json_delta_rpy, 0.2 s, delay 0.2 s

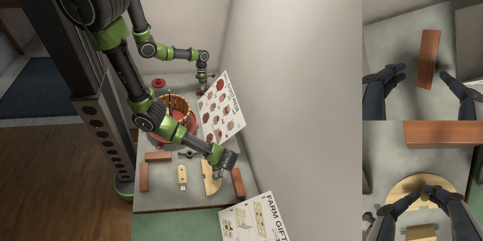R 445 -337 52, 1 -11 -99, 5 -99 11, 11, tips 0 -14 145, 12 9 145, -12 19 147. L 484 288 75, 22 23 -95, -19 -94 -27, 68, tips 0 43 145, 12 -42 147, -12 -42 147. Base. Camera 235 -713 950, 6 63 -78, 100 -8 1

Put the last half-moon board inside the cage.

{"right": {"grip": 0.21, "index": {"index_x": 0.0, "index_y": -1.8, "index_z": 0.9}, "middle": {"middle_x": 0.0, "middle_y": -2.9, "middle_z": 0.0}}}
